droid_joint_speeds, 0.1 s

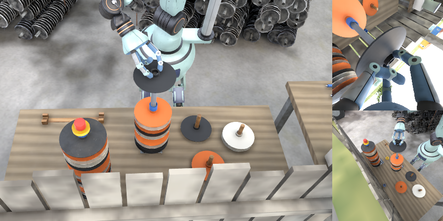R joints 42 -4 103 -119 -77 80, 435 -108 491, 59 53 -61, 46 40 79, 33, tips 0 28 102, 22 9 150, -21 7 149. Torso joints 193. Base. Camera 1224 -177 1335, -59 10 -80, 7 99 7

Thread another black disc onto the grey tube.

[-0.04, 0.06, 0.37, 0.11, 0.24, -0.38, 0.87, 0.000, 0.000, 0.000, 0.000, 0.000, 0.000, 0.000, 0.000, 0.000, 0.000, 0.000, 0.000, 0.00]
